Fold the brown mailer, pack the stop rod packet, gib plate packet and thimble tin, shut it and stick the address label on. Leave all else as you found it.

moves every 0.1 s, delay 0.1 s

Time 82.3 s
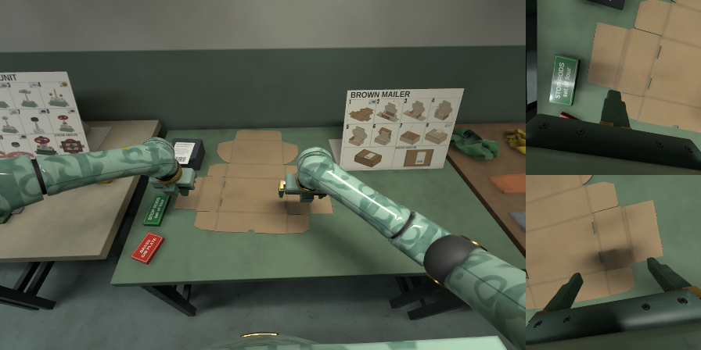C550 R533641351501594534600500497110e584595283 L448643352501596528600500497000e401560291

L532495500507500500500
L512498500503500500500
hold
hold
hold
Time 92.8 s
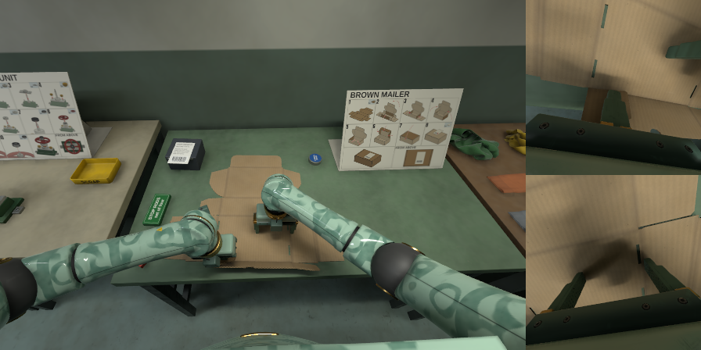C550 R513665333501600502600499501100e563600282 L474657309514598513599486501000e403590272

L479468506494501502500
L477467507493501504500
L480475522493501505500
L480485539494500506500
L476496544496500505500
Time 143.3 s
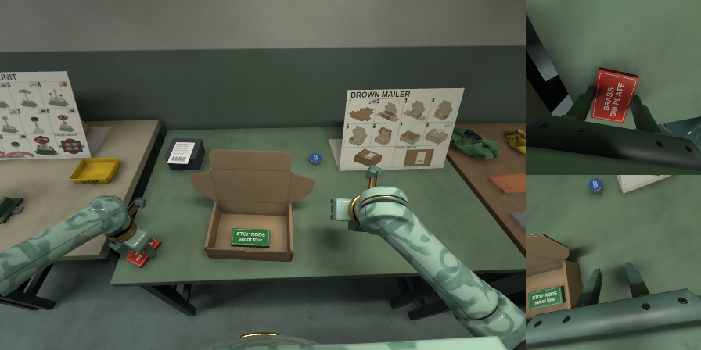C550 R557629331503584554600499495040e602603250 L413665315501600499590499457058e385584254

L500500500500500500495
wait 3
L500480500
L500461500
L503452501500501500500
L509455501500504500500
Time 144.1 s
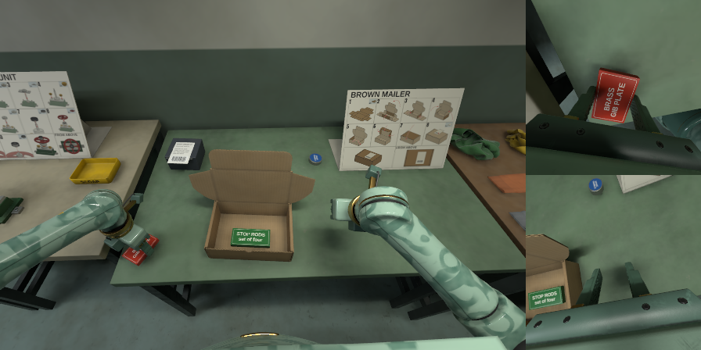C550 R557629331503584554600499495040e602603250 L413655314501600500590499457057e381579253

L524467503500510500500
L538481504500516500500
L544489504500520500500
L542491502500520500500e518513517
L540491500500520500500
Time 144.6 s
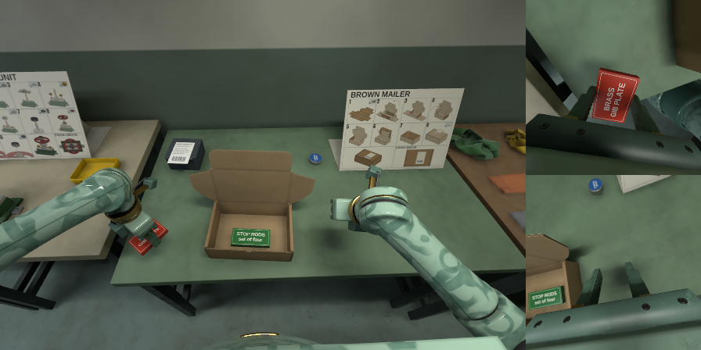C550 R557629331503584554600499495040e602603250 L429643316500600500577500436057e386580261

L537491499500519500500
L537491498500519499500
L537492499500520499500
L539493500500520500500
L540494501500519500500
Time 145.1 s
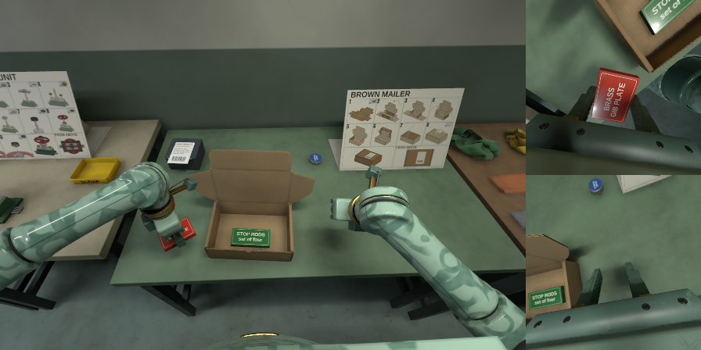C550 R557629331503584554600499495040e602603250 L449639316501600500549499413057e396584270

L544495503500519500500
L547497505500520500500
L550499508500519500500
L552500511500518499500e546508520
L553502514501517499500
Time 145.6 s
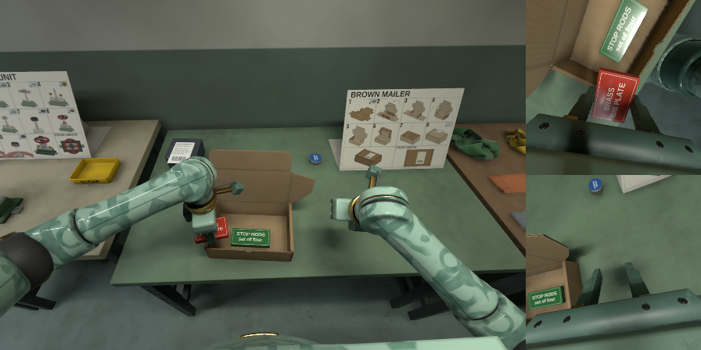C550 R557629331503584554600499495040e602603250 L474638319500600499515499401057e416587283

L551506514501515499500
L535519510501510500500
L518532505501505500500
L506539502
L501540500500500499500
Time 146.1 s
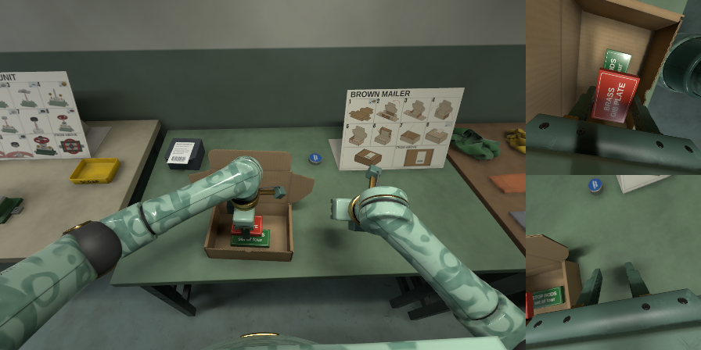C550 R557629331503584554600499495040e602603250 L492648324500600499496499400057e434591284

L499532499
L499522499501500500512
L498511500
hold
L499501500500499500500
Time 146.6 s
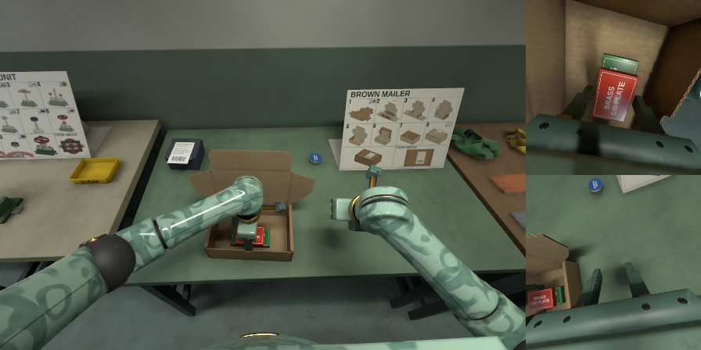C550 R557628331503584554600499495040e602603250 L493660325501600500495500400069e436594282

hold
hold
hold
L499483499
L499467499
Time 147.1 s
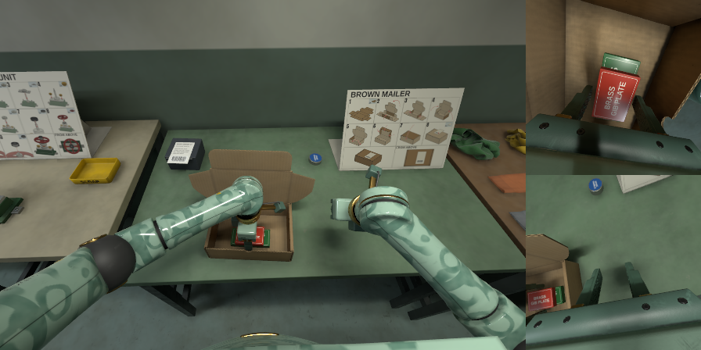C550 R557629331503584554600499495040e602603250 L492658324501600500496500400069e435594282

L498460499
R501499503499500500529 L496463497
R511500518498500500500 L486471492
R521501534497499500534 L475481486
R525503542497499500500 L468487484
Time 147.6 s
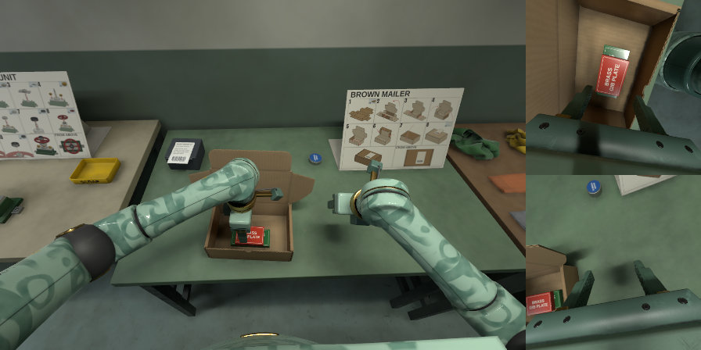C550 R562629338503585552600499495085e603601255 L487641321501600500496500400069e425589284

R525504543497499500500 L466490484
R524506542497499500500 L464493486
R524507543498500500500 L463494488e467496484
R524508544498500500500 L462496492
R521508540498499500500 L464499495
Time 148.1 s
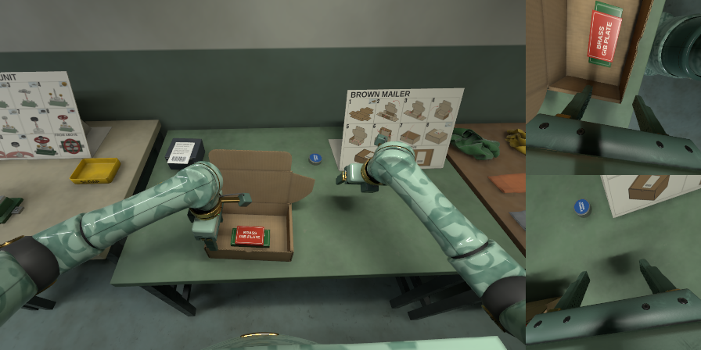C550 R575633362503588547600499496085e602595270 L468638314501600500496500400069e407587277

R514505525 L477500497
R505502508
L499499499
hold
hold
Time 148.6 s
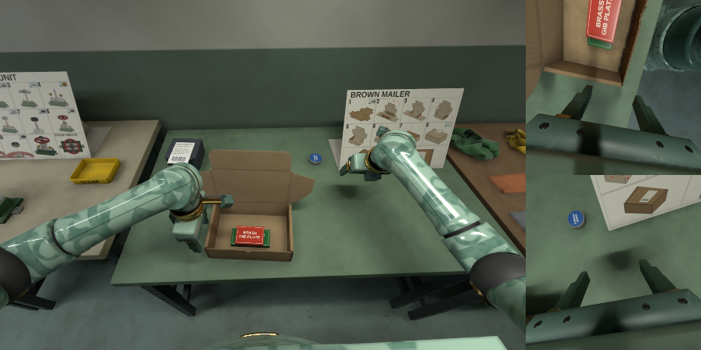C550 R579634368502589546600499497085e600593275 L462637314500600500496500400069e402586274

hold
R499499500 L500500500
L500500500
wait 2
L500500500 B502498503
B506494512
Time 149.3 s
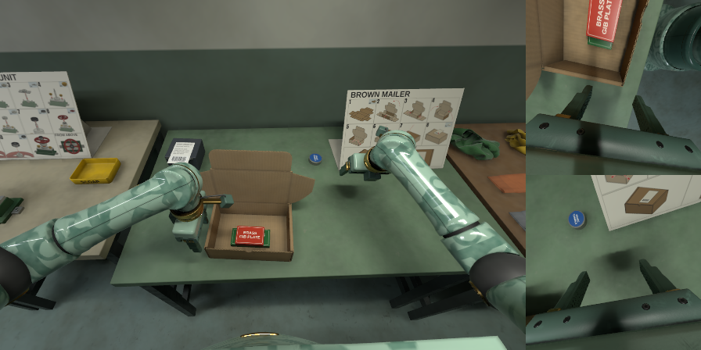C550 R578634368502589546600499497085e600593275 L462638314500600500496500400069e402586274

B512487524
R500501501 B518481536
B523477544
B525475548
B525475549
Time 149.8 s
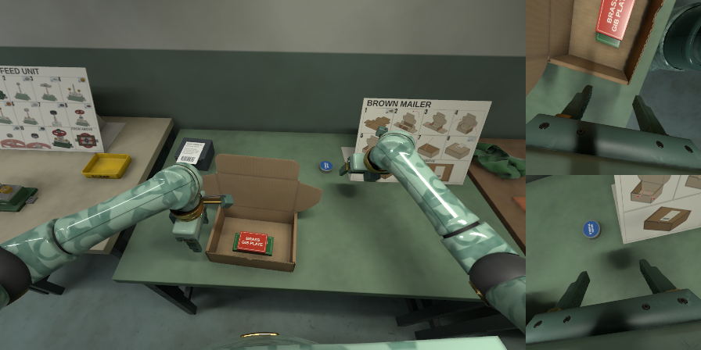C550 R578634368502589546600499497085e600593278 L462638314500600500496500400069e402586274

B523477546
B520480539
B514485528
B508492515
hold
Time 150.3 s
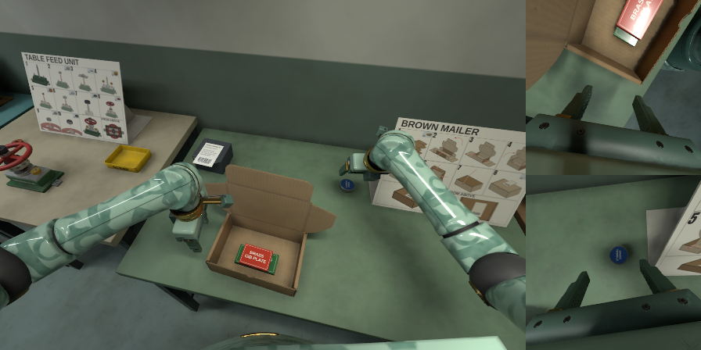C550 R578634368502589546600499497085e600593275 L461638314500600499496499400069e402586274

hold
hold
hold
hold
hold
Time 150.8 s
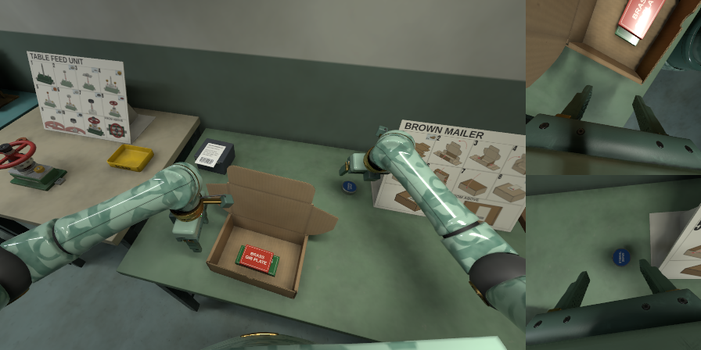C550 R578634368502589546600499497085e600593275 L462638314500600500496500400069e402586274

hold
R500511508494499500500
R501523515488498500500
R507523513485497500500
R512517506484496500500
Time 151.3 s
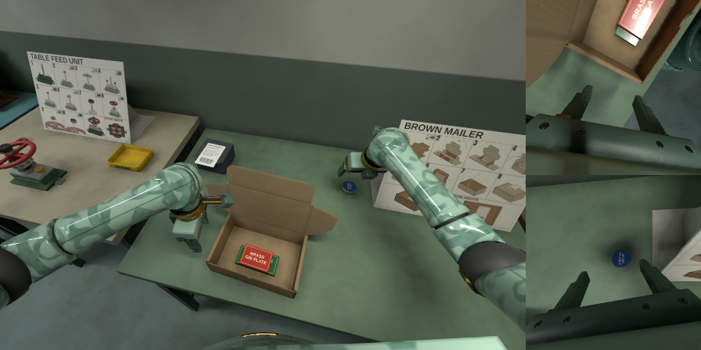C550 R579641372502593536600499499085e594590284 L462638314500600500496500400069e402586274

R510508500489497501500
R504502499
R501500499
hold
hold
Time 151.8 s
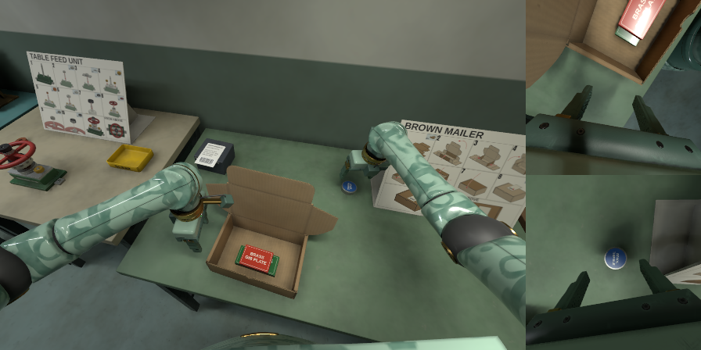C550 R582644373500597523600500503085e591587288 L462638314500600500496500400069e402586274

hold
R501499499
hold
hold
hold
R500509500
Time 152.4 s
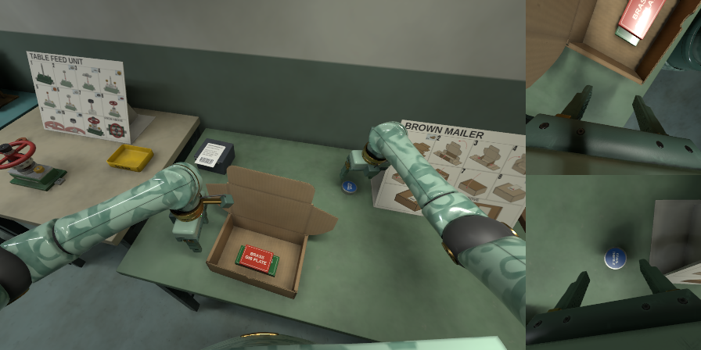C550 R582644373500597523600500502085e591587288 L462638314500600500496500400069e402586274

R500519501500500500497
R500523502
R500522502
R501521502
R500522502
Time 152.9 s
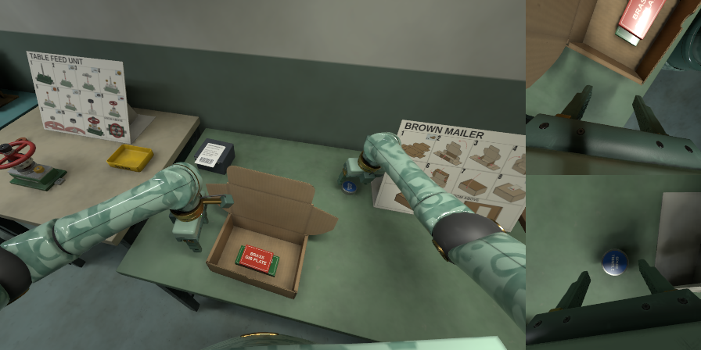C550 R582655374500597523600500503082e587587290 L462638314500600500496500400069e402586274

R500523502
R500521502
R501513501
hold
hold
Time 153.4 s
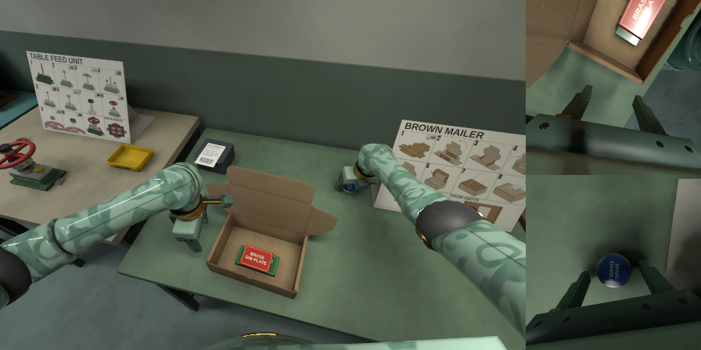C550 R583664375500597523600500503082e581584294 L462638314500600500496500400069e402586274

R500499499500500500495
hold
hold
R500500500500500500495
hold
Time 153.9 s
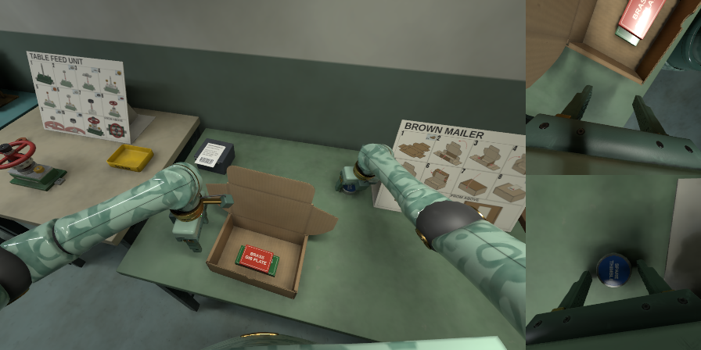C550 R583664375500597523600500503072e581584294 L462638314500600500496500400069e402586274

R499499500501500500495
hold
R500499499500500500495
hold
R500500500500500500495
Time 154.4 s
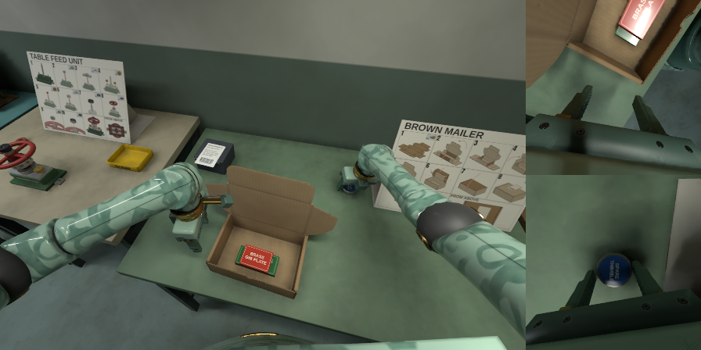C550 R582664375500597524600500503062e582585294 L462638314500600500496500400069e402586274

hold
R500499499500500500495
R500499499
R501500500500500500495
R500499500
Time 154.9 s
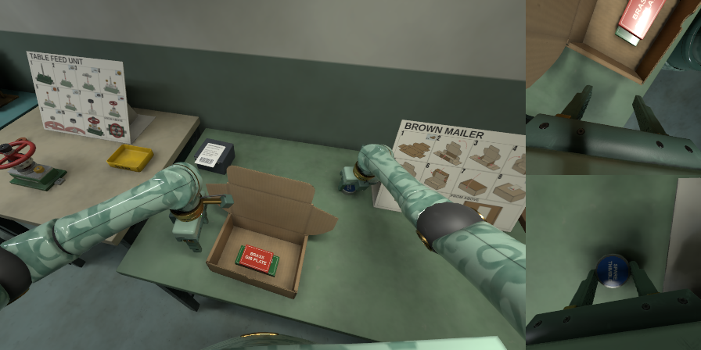C550 R583664375500597524600500503054e581585294 L462638314500600500496500400069e402586274

hold
hold
hold
R501481498
R500462497
R500453495
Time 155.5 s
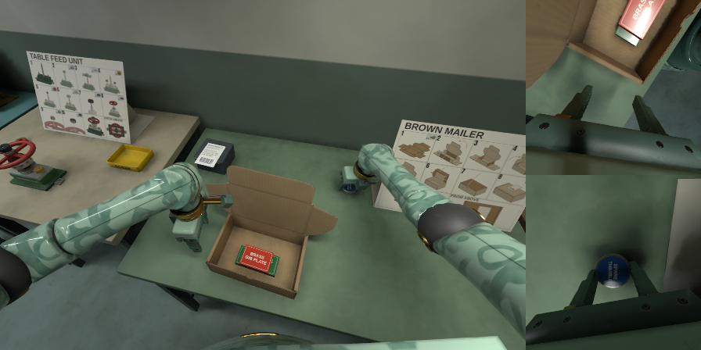C550 R583659374500597524600499503054e587587290 L462638314500600500496500400069e402586274

R498453494
R494452491500499500500
R489451486499498500500
R486450483499498500500e514497494
R484451482499498500500
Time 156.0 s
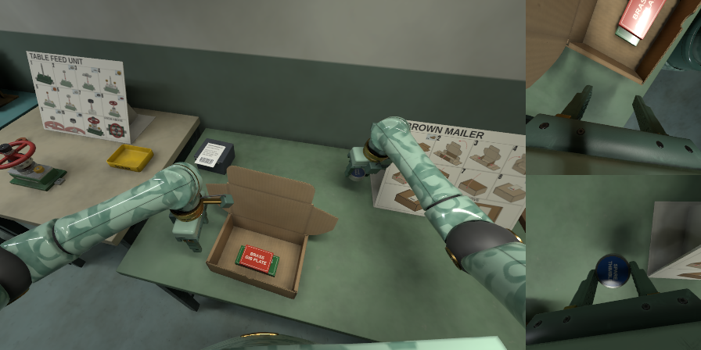C550 R579633369500597524600499504054e595588285 L462638314500600500496500400069e402586274

R483452480500497500500
R481454478500497500500
R481454477499497500500
R480455476499497500500
R478457474499496500500
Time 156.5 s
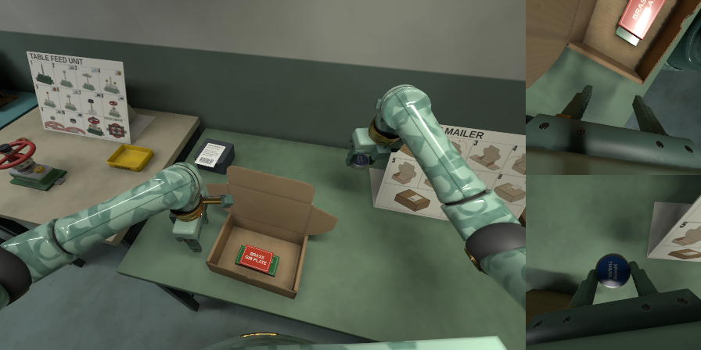C550 R570609358499597524600499509054e601583286 L462638314500600500496500400069e402586274

R476460471499496500500
R474462469499496501500e521466510
R473466467499496501500e518464510
R471470465499496500500
R469473462499495500500
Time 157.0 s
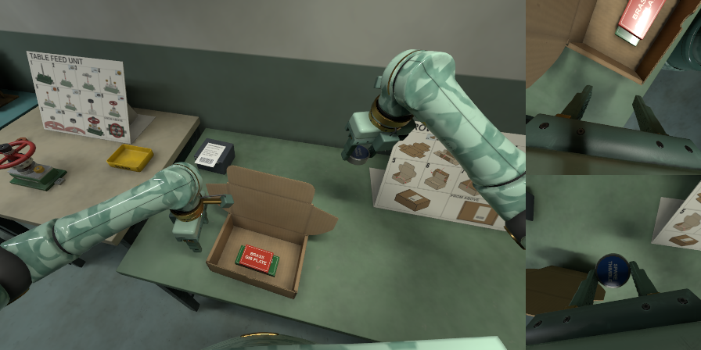C550 R556589342497597525599499516054e609567290 L462638314500600500496500400069e402586274

R467480460499495501500
R466486459499495501500
R464494459499494500500e487488515
R463502460499494500500e480496516
R462511462499494500500
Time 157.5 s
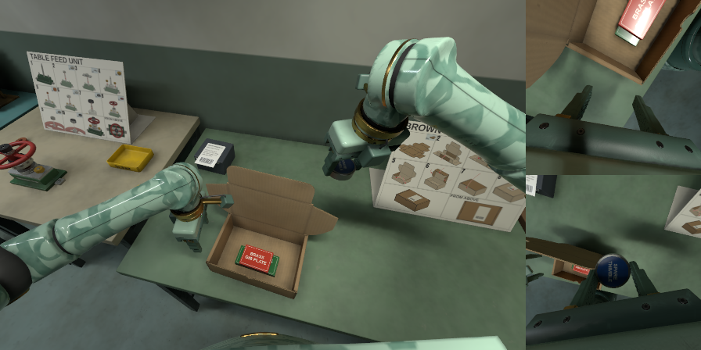C550 R538583322495597524597499525054e605558298 L462638314500600500496500400069e402586274

R463518464499494501500
R464526468500494501500
R465531473500494501500
R467536479500494500500
R469540484500494500500
